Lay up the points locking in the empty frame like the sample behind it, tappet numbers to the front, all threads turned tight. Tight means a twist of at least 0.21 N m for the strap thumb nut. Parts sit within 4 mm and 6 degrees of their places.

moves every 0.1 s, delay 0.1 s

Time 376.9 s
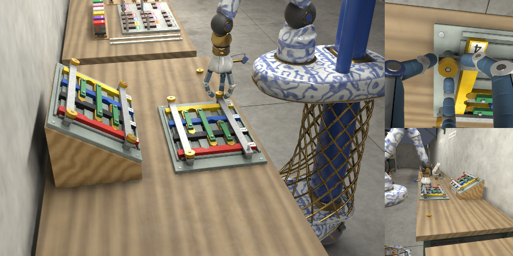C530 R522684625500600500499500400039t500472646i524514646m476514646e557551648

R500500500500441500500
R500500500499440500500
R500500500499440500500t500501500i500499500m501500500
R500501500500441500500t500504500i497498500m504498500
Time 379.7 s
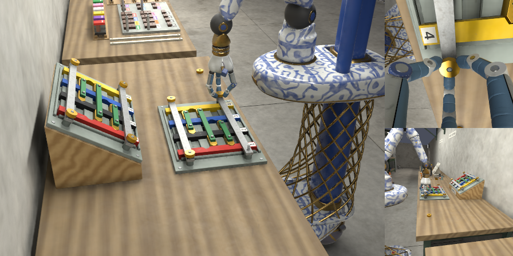C530 R522685626501600499414501551022t500481646i518510646m484510646e563552636

R500499499501559500500e512504481
R500499499500560499500t500513494i484491491m516492491
R499499499500560499500t500505498i493496497m507496497
R499499500501556499500t500499500i499500500m499500500
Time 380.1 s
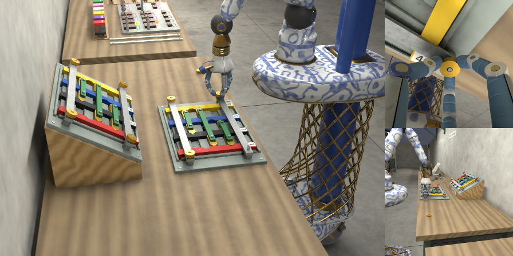C530 R523685626500600499487501599023t500481646i518510646m484510646e567554628

R499498500501519500500t500499500i501500500m499500500
R500499500500472501500t500498500i501501500m499500500
R500499501499447501500i502501499m499501499
R500499500499440501500t500496500i504502500m497503500
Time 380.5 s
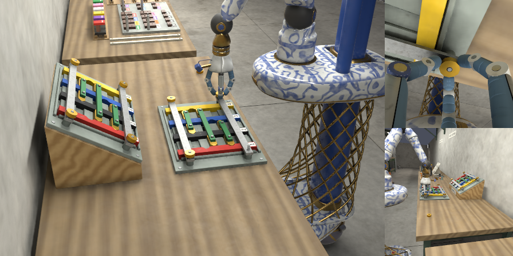C530 R522684626500600500480500598028t500478646i520512646m482511646e567553628

R500499500500440501500t500495500i505502500m495503500
R500499500500440501500t500495500i503502500
R500500500500440500500m497501500
R500500500500441500500
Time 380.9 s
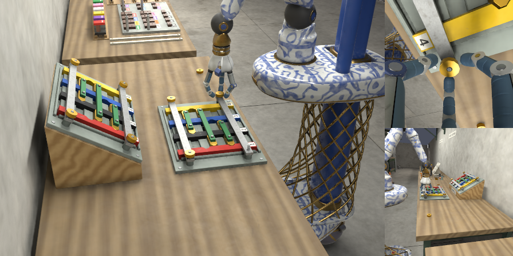C530 R522684626500600500416500554038t500473646i524514646m477514646e565552634

R500499500499441500500
R500499500499441500500
R500500500500441501500
R500500500500441501500
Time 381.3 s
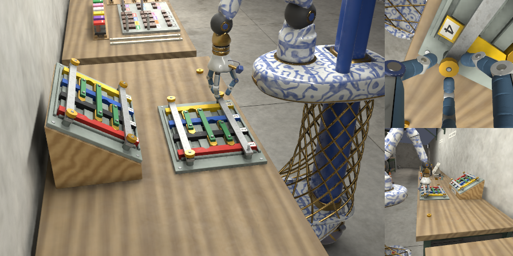C530 R522684626500600500405500469039t500472646i524514646m476514646e561551640

R500500500500440500500
R500500500500440500500
R500500500500441500500
R500500500499441500500
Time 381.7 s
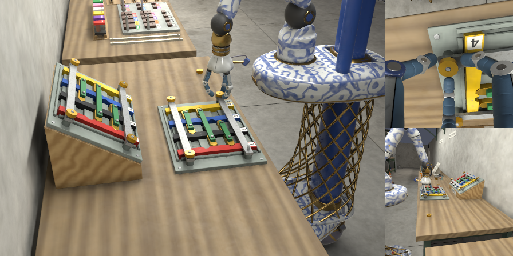C530 R523684625500600500476500403039t500472646i524514646m476514646e558551647

R500500500499441500500
R500500500500441501500t500501500m501499500
R500501500500441501500t500505500i497498500m504498500
R500501500500442500500
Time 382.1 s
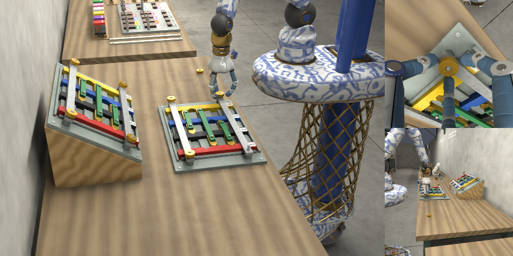C530 R523685625500600500561500421037t500474646i523514646m477513646e554552653

R499500500500461500500t500505500i497498500m504498500
R500500500500484500500t500505500i497498500m504497500e500500500
Rt500505500i497498500m504497500
Rt500499500i497498500m504497500
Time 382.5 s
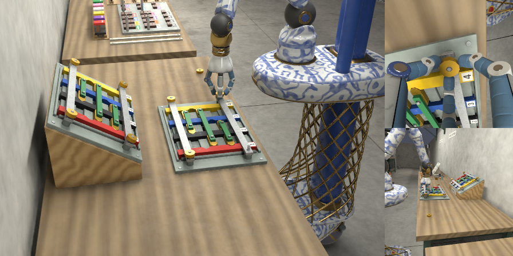C530 R523685625500600500585500447027t500479647i520511646m482510647e553552654

R500500500500503500500i501500500m504498500
R501500500500521500500t500506498i495497498m505497498
R501500500500544500500t500513496i488494495m511494494
R501500501500557500500t500516494i484491492m516490490
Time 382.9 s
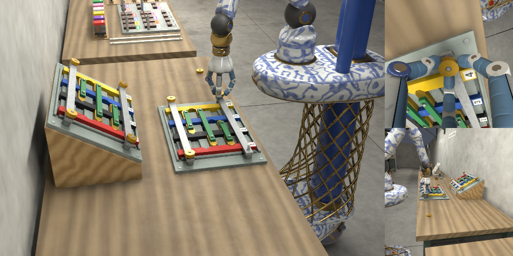C530 R523685625500600500564500423024t500479647i518510646m485510647e554552652

R501500501500559499500t500516492i484491491m517488489
R501500500500560499500t500517492i483489491m519487488
R501499500500560499500i484490491
R502499500500560499500m518486488
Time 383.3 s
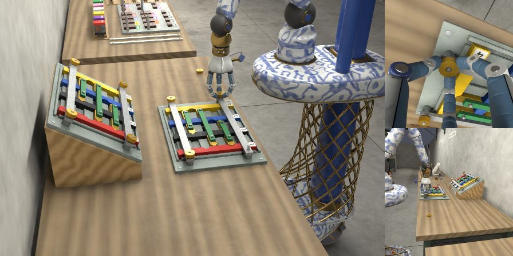C530 R522685625500600500480500402022t500480647i517510645m485510646e557551647

R502499500500560499500t500517492
R502499500501560499500
R502499499501560499500
R502499499500560500500
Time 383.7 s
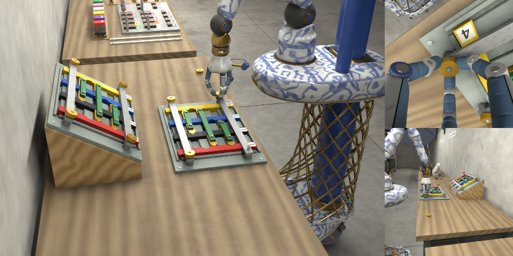C530 R522685626500600500411500455022t500481646i516511645m485510646e560551641

R502499499500560500500e510501484
R502499499500560499500
R501499499500560499500i484488491m517485489
R501499499500559499500
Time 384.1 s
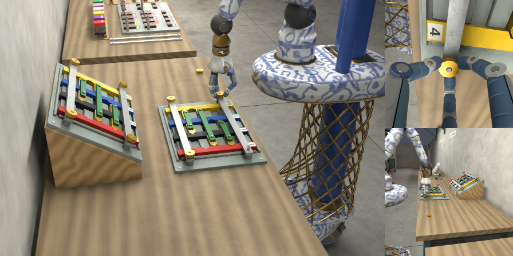C530 R522685626500600500405500531022t500481646i516511645m485511646e563552636

R501499499500559499500m518485488
R501499499500560499500
R501499499501560499500t500514493i486490492m516487490
R501499499501560499500t500506497i494496497m506494496e511506480
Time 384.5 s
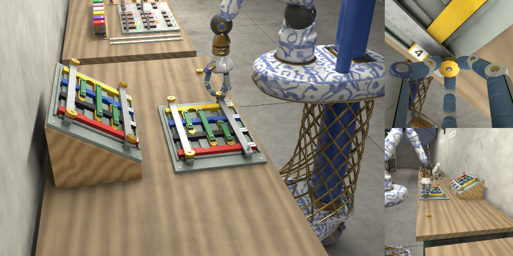C530 R522685626500600500475500597022t500481646i517511646m485511646e567553629

R500499499500557499500t500499500i500501500m499500500
R500499499500520500500i500501500m499500500
R500499500500472501500t500499500i501501500m498500500
R500499500500446501500t500498500i501501500m498500500
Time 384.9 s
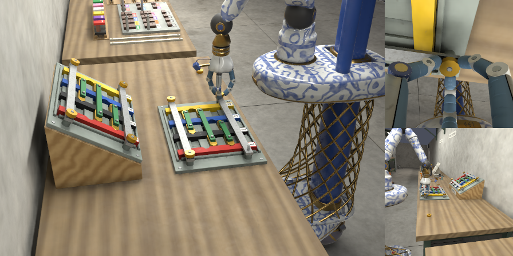C530 R522684626500600500511500599026t500479647i518513646m483512647e569555625

R500499500499441501500t500495500i504501500m496502500
R500499500499441500500t500493500i506502500m494503500
R500499500500440501500t500495500i504501500m494503500
R500499500500440501500i502500500m496501500
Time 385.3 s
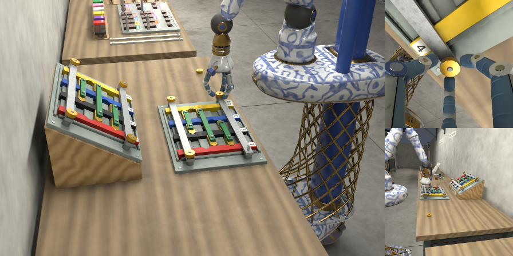C530 R522684626500600500423500564039t500472647i523515646m478514647e565552633

R500500500500441500500
R499500500499441500500
R500500500499440501500
R501499500500440501500
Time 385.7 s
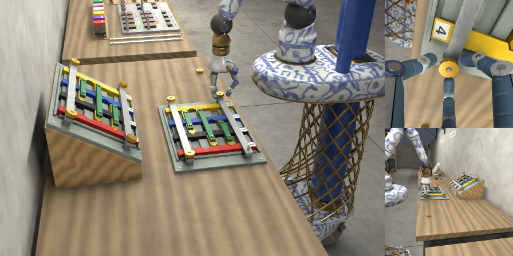C530 R522684626500600500402500479040t500472647i524514646m476514647e562551640

R500499500500441500500
R499500500500441500500
R500500500500441500500
R501500500500441500500
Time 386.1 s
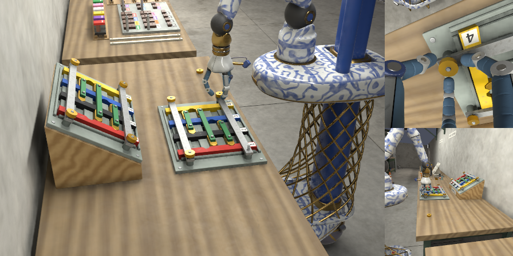C530 R522684625500600500445500416040t500472647i524514646m476514647e559551644

R500500500499441501500
R500500500499441500500
R500500500500441500500t500502500i499499500m502499500
R500501500500440501500t500506500i497497500m505497500
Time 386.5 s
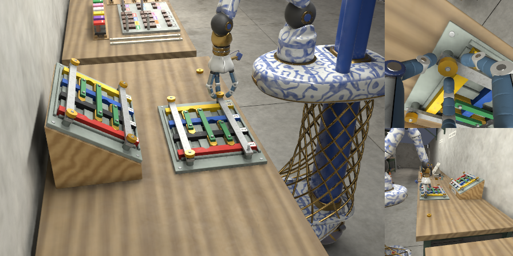C530 R523684625500600500541500409039t500472647i524514646m476514647e555551651

R500501500500442501500
R500500500500461500500t500505500i496498500m505497500
R499500500500485500500t500501500i496498501m505497500
R500500500500497500500i496498501m505497500
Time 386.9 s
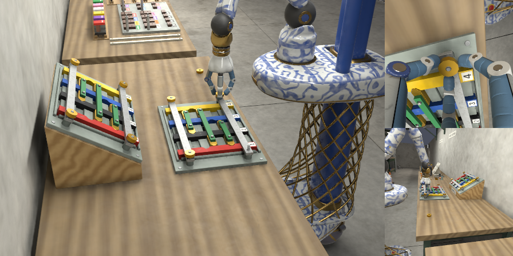C530 R523685625500600500584500446029t500477647i520511646m481511647e553552655

Ri496498500m505497500
R500500500500502500500t500504498i496498498m504498498e502499496
R500500500500521500500t500510497i490495495m510495495
R501500500500544500500t500514494i484491491m516491490
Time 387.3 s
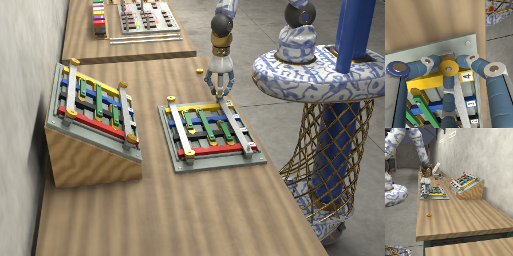C530 R523685625500600500582500443025t500478647i518510647m484509647e553552654

R501500500500557500500
R501500500500560499500t500515493i483491490m517490490
R501499500500560499500t500516492i481490489m519490488
R502499500500560499500i481489489m520490488
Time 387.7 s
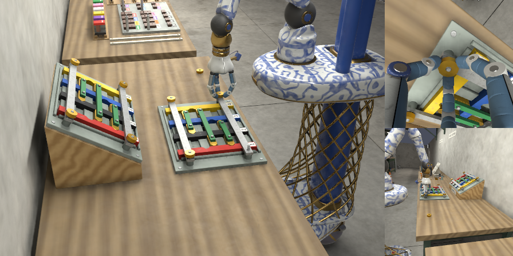C530 R522685625500600500502500400023t500479646i517510646m484508646e556551648

R502499500500560499500
R502499500500560499500t500516493
R502499500500560499500
R502499499500560499500
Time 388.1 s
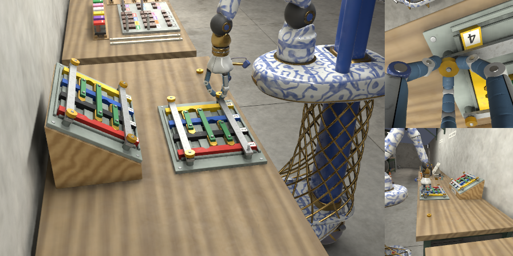C530 R522685626500600499423500436023t500480646i517510646m484509646e559551643

R502499499501560499500e510501483
R502499499501560499500
R502499499500560499500
R501499499500560499500
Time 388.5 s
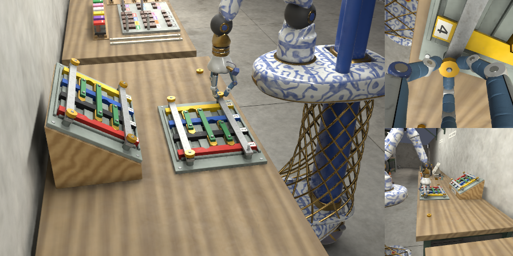C530 R522685626500600500402500520022t500481646i517511646m484509646e563552636

R501499499500559499500
R501499499500559499500
R501499499500560499500e511504481
R501499499501560499500t500512495i484489491m518490490
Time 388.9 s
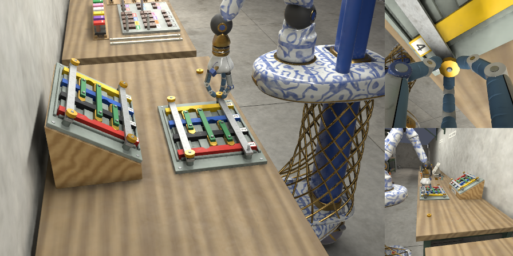C530 R522685626500600499454501589022t500481646i517511646m484509646e566553630

R500499499501560499500t500505498i493495497m508496497
R500499500501557499500t500499500i499500500m499500500
R500499500500521500500i500501500
R500499500500475501500t500499500i500502500m498500500
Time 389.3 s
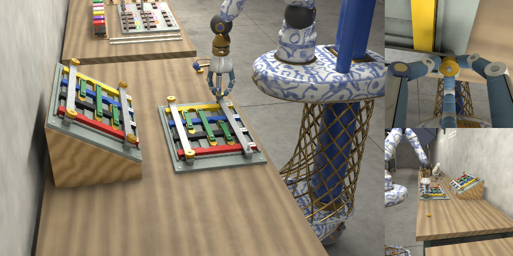C530 R522684626500600500519500598026t500479647i519511647m483510647e569555624

R500499500500450501500t500498499i501501499m498501499
R500499500499444501500t500496499i504502499m496503499
R500499500499444501500t500495500i506502500m494504500
R500499500500445500500t500496501
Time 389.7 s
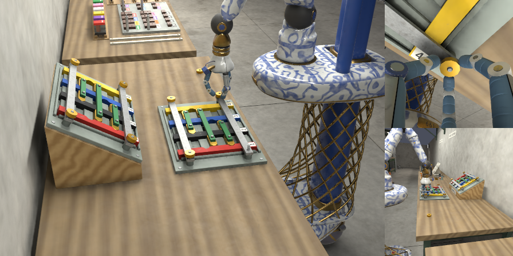C530 R523684626500600500444500583034t500475646i522514646m479512646e566553631

R500499500500445500500
R500500500499444501500i501500500
R500500500499444501500t500499500
R500499500500445501500
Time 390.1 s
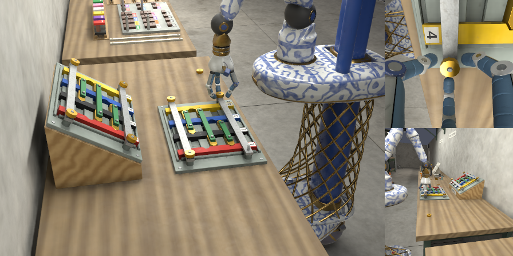C530 R523684626500600499401500514040t500473647i525514647m476514646e563551637

R500500500500445500500
R500500500500444500500
R500500500500444500500
R500500500500445501500
